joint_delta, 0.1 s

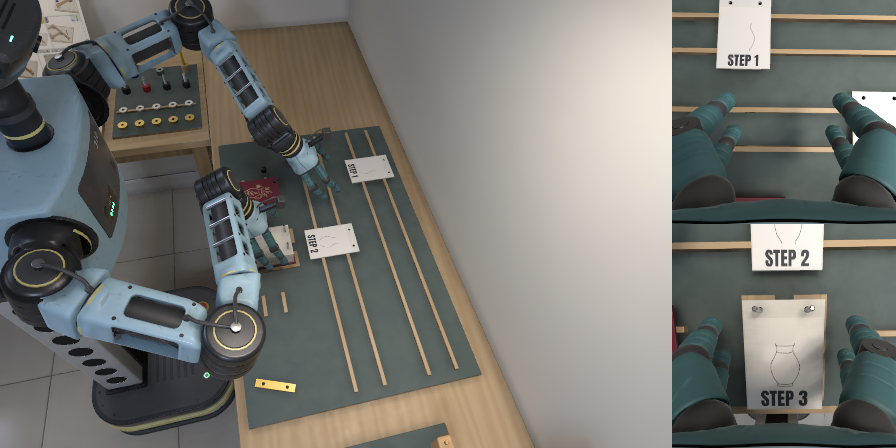R joints 75 31 -90 125 -128 93 4, 407 -46 862, 39 0 -92, -1 -100 0, 112, tips 19 -65 131, 19 65 131, -19 65 131, -19 -65 131. L joints 100 33 -111 106 -122 65 -6, 563 95 892, 57 -1 -82, -1 -100 0, 88, tips 19 53 131, 19 -52 131, -19 -53 131, -19 52 132. Torso joints 640. Base. Camera 384 -607 1711, 17 55 -82, 97 -23 5

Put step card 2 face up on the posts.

R530526551522574534491479t500512500i500489500m500489500r500512500 L515487517497525519494501t500500500i500499500m500500501r500500500 B500500500
